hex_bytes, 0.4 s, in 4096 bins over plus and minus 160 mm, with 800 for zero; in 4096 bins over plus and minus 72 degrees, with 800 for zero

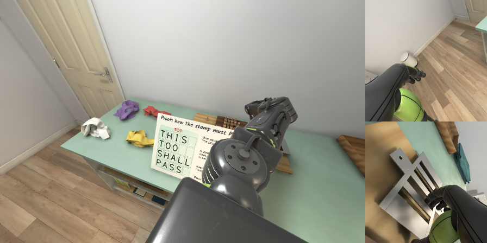R 475 578 489, -13 93 -34, 94 0 -34, 74, tips 15 2 124, 21 92 125, 4 91 125, -13 92 121, -26 90 109. L -571 239 -69, 0 100 0, 87 0 -50, 96, tips 15 12 123, 21 -106 124, 4 -106 125, -13 -107 122, -28 -104 102. Base. Head -60 40. Camera 614, 0 65 76, 100 0 0

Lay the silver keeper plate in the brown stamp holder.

7FD80E82A8277FA7F23918008008008008008008008008008008008008008008007FE7FC802800800800000800800800800800800800800800800800800800800800800800800800800
